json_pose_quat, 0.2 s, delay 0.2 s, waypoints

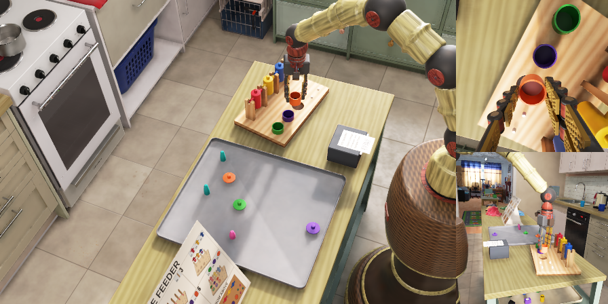R 496 -463 97, 0 1 -100, 100 0 0, 43. Base. Camera 557 1011 1580, 9 -63 -77, -100 -6 -7
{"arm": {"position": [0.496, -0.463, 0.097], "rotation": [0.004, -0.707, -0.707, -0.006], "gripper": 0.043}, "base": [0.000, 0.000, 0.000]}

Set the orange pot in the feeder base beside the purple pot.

{"arm": {"position": [0.485, -0.476, 0.079], "rotation": [0.004, -0.719, -0.695, 0.000], "gripper": 0.038}}
